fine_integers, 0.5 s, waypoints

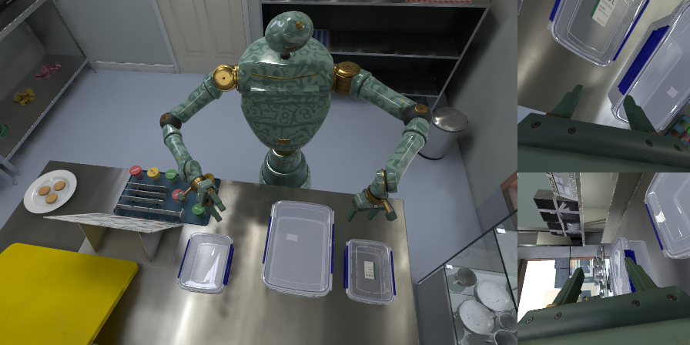R 583 -214 242, 73 65 -18, 5 -32 -95, 71. L 548 291 199, 13 -19 -97, 22 -95 22, 72. Base. Camera 1062 34 1204, -57 -10 -82, -9 99 -7
58260,-21365,24242,-17494,5108,-8064,7101,54839,29069,19873,29077,3419,1525,7200,0,0,0

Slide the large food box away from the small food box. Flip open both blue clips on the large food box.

53742,-15745,19242,-13406,7336,-8742,7037,52482,27352,15873,21510,5549,4965,7200,1,-25,-6
